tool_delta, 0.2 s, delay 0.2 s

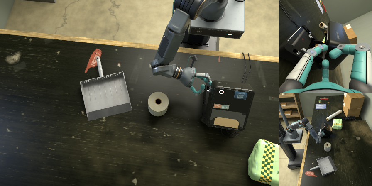R 286 1037 393, 94 15 -31, -19 -52 -83, 10, tips 0 0 146, 16 9 109, -17 10 109. Camera 1226, -4 95 32, 100 5 0

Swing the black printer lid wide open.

R515580506491493502501t500501499i500500500m500499501
